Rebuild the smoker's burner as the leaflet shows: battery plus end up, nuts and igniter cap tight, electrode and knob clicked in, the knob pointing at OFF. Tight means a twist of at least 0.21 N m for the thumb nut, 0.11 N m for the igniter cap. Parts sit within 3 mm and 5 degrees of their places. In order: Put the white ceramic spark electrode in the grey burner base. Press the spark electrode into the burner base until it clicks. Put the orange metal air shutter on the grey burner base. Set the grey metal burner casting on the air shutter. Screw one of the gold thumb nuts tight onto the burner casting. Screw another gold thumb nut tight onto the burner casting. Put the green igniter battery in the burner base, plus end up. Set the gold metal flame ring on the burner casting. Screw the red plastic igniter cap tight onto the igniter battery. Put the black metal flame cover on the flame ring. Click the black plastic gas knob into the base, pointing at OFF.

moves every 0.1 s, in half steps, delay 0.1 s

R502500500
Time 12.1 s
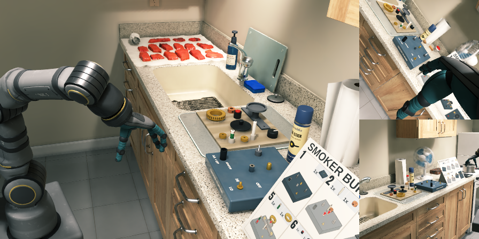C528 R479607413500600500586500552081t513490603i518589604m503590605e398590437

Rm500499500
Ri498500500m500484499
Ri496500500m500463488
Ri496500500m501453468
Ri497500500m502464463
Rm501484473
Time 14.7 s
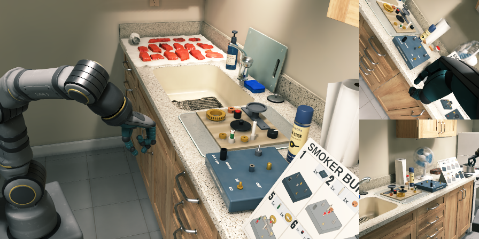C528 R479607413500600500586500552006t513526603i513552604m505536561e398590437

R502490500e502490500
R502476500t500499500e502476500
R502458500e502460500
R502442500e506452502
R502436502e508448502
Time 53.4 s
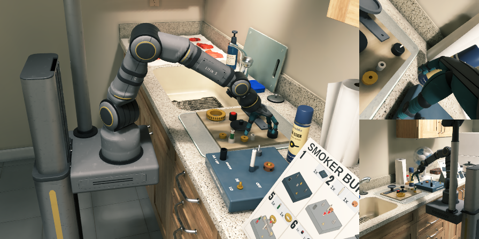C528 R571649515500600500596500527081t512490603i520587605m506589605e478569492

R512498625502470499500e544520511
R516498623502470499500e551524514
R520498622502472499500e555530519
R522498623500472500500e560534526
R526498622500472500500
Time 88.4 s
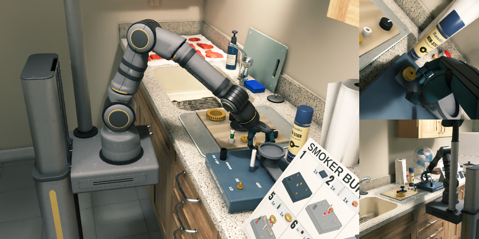C528 R566650488500600500597500522030t513519605i520563606m505560605e475567502

Ri500492498
hold
hold
Ri501495499
hold
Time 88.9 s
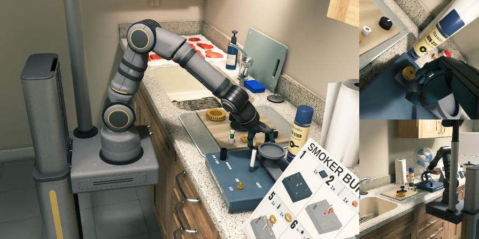C528 R566650488500600500598500522028t513519605i519559605m505560605e475567502

R516500509
R543500515i501496499
R545500527
R525500538i501501500
R502500544i500504501
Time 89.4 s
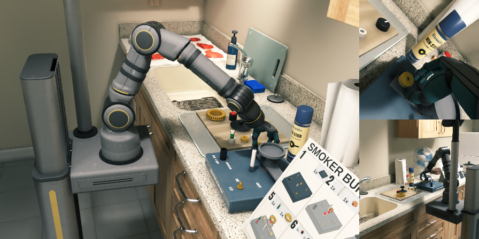C528 R571650490500600500597500523026t513519605i520554604m505560605e479568503

R496498550i500505501
R482500546
R458500533t507507500
R454500503t506509499i500501500
R473500471t501503499
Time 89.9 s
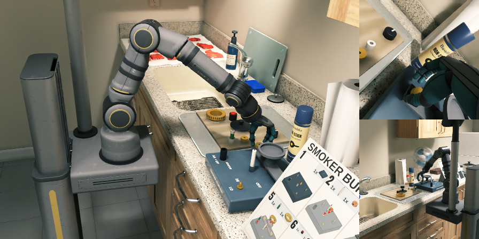C528 R568650499500600500597500523031t512516605i520559605m505560605e476567504

R497500448t499500500
R508502436
R522502446m499493499
R544502473m499492499
R546502506i498492500m500497500
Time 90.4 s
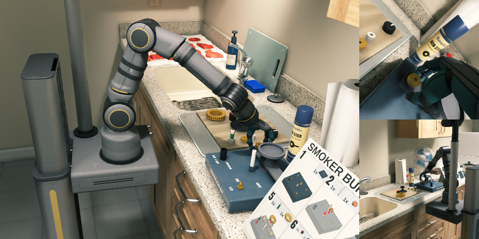C528 R566650491500600500597500523033t513519605i522567606m505562605e475567502

R525500532m500500501
R502500544i500499500m500501500
R495498548
R481500544t505503500i500501500
R456500534t508507500
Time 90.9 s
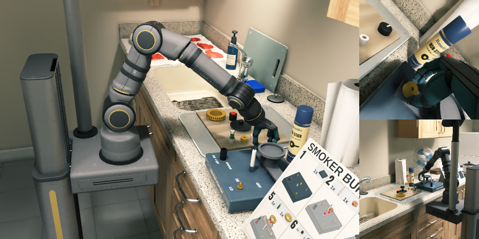C528 R571650495500600500597500523034t507513605i520559605m505560605e479568504

R455500505t507509499
R473500471t502503500
R499500448t499500500
R507500434
R520502447m499493499
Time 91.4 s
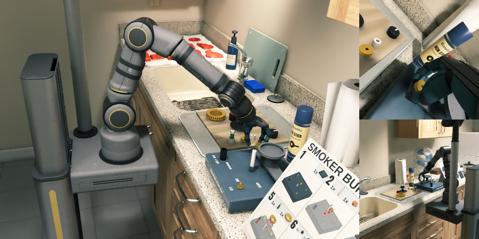C528 R565650496501600500597499523031t514519605i520560606m506566606e473566503

R544500473m499492498
R544502506i498492499m500498500
R525502532
R502500544i500499500
R496498550m500501500
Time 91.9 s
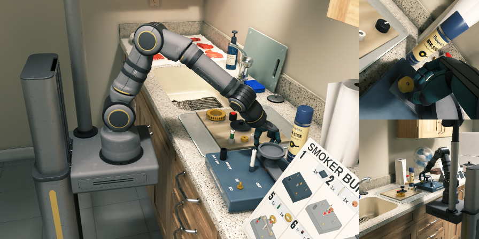C528 R572651491500600500597500523029t512518605i520560605m505559605e480569503

R482498546
R458500533t507507500
R454500503t506509499
R473500471t502503500
R497500448t499500500
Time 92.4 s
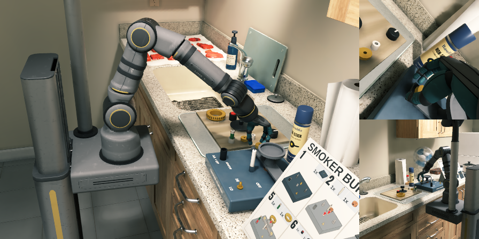C528 R566650499500600500597500523029t513519605i520560606m505560605e473566504

R508500436t499499500
R522502446t499499500m499493499e532510500
R543502471m499492498e547518509
R544502506i498492499m500497499
R525500532m500500499
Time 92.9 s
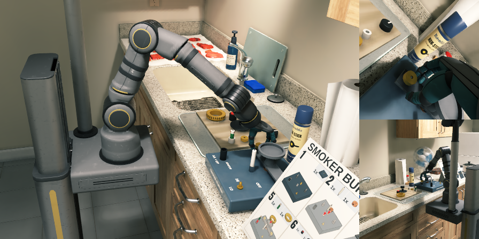C528 R568650489500600500597500523030t513519604i521562606m505560605e478568503

R502498544i500499500m500501501
R496498550i500501500
R481500544t505503500
R458500533t507507500
R454500503t506509500
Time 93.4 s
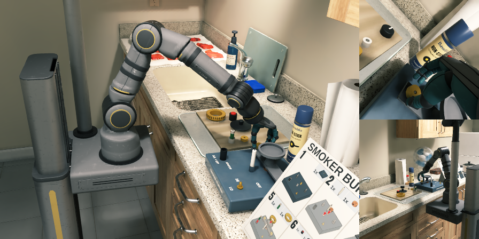C528 R570650497500600500597500523036t509512605i520560605m505560606e478568506

R473500471t501503500
R498500450t499500500
R508502436m500497499
R522502446m499493498
R544502473m499492498
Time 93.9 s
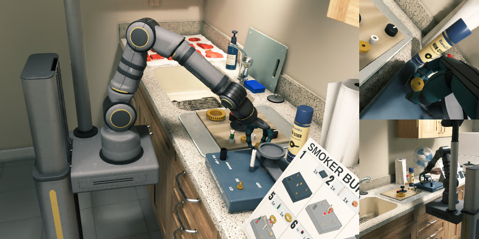C528 R566650493500600500597500523033t513519605i521564606m506566607e475566504

R544500506i498492499m499497499
R525500530m500501500
R502500544i500499500m500501500
R496500550
R482500546
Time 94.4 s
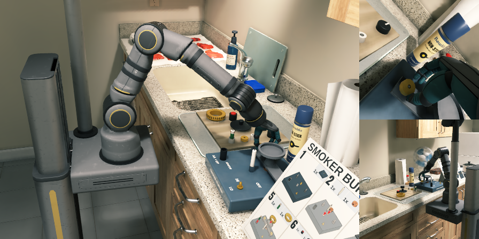C528 R571651493500600500597500523031t508516605i519559605m505560605e480568505

R458500533t508506500
R454500503t507509499
R473500471t502503499
R498500450t499501500
R508500436t498499500
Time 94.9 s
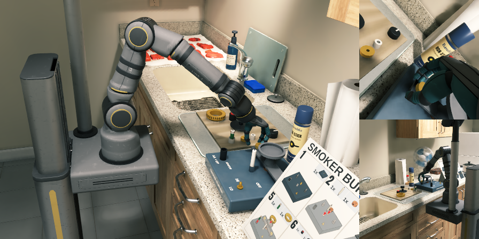C528 R565650498501600500597499523029t515519604i520560605m506563606e473566504

R504500442m499493499
R497500461m499492498
R496500482i498491499m500497500
Ri499490498m500501500
Ri499489498
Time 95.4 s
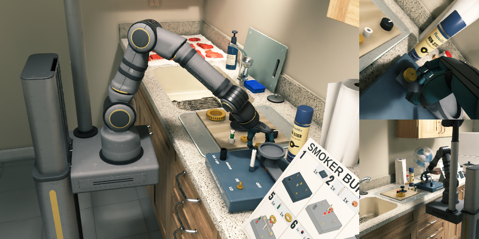C528 R566650488500600500597500523031t513519604i520567606m505558605e476567503

Ri499489498
Ri499489498
hold
Ri500490498
hold
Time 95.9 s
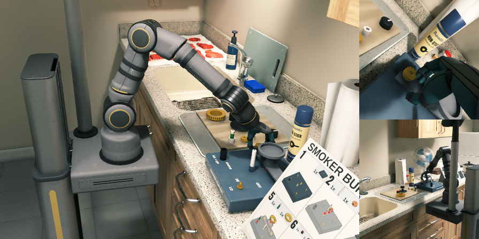C528 R566651488500600500597500522030t513519604i519561605m505560605e476567503

Ri500491499
hold
R506500504
R531500511i501492498
R547500520
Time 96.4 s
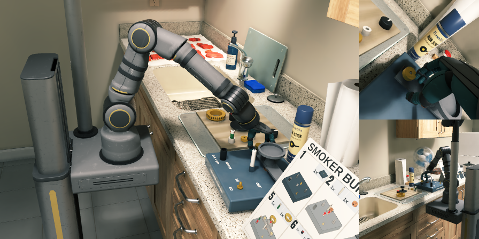C528 R566651488500600500598500522029t513519604i519559605m505560605e476567503

R534500533i501497499
R510500543i500502501
R497500547i500506501
R489500550i500507501
R468500538t507505500
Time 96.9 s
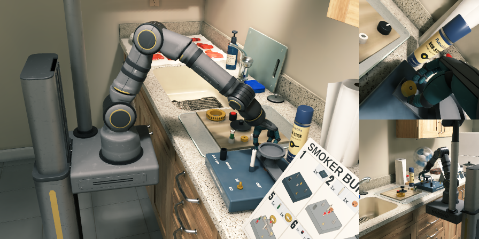C528 R571651494500600500597500523031t507514604i520555604m505560605e479568505

R453500518t508509500
R465500482t504506500
R487500456t500501500
R506500441m500499500
R515500438m499495499
